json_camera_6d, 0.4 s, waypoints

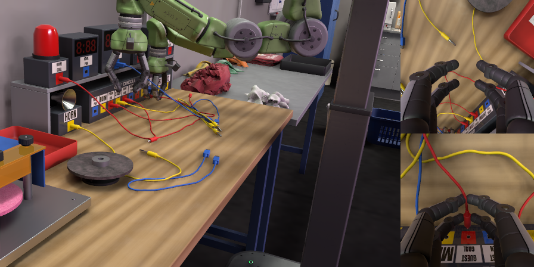R -170 -137 1662, -11 94 33, -36 27 -89, 0, tips 19 -7 144, 18 5 144, -18 11 145, -18 -12 145. L -192 -126 1190, -10 94 32, -99 -4 -17, 27, tips 19 22 147, 18 -21 146, -18 -21 146, -18 21 146. Base. Camera 461, 9 -94 -32
{"right": {"position": [-0.170, -0.137, 1.662], "rotation": [0.926, 0.220, -0.308, -0.361, 0.273, -0.892], "gripper": 0.000, "thumb": [0.019, -0.007, 0.144], "index": [0.018, 0.005, 0.144], "middle": [-0.018, 0.011, 0.145], "ring": [-0.018, -0.012, 0.145]}, "left": {"position": [-0.192, -0.126, 1.190], "rotation": [0.143, 0.335, -0.931, -0.985, -0.043, -0.167], "gripper": 0.027, "thumb": [0.019, 0.022, 0.147], "index": [0.018, -0.021, 0.146], "middle": [-0.018, -0.021, 0.146], "ring": [-0.018, 0.021, 0.146]}, "base": [0.000, 0.000, 0.000]}

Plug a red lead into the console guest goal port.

{"right": {"position": [-0.179, -0.138, 1.664], "rotation": [0.914, 0.293, -0.281, -0.361, 0.270, -0.893], "gripper": 0.000, "thumb": [0.019, -0.001, 0.141], "index": [0.018, -0.006, 0.138], "middle": [-0.018, -0.004, 0.139], "ring": [-0.018, 0.004, 0.139]}, "left": {"position": [-0.193, -0.125, 1.190], "rotation": [0.145, 0.336, -0.931, -0.985, -0.039, -0.168], "gripper": 0.027, "thumb": [0.019, 0.022, 0.146], "index": [0.018, -0.022, 0.147], "middle": [-0.018, -0.021, 0.146], "ring": [-0.018, 0.022, 0.146]}, "base": [0.000, 0.000, 0.001]}
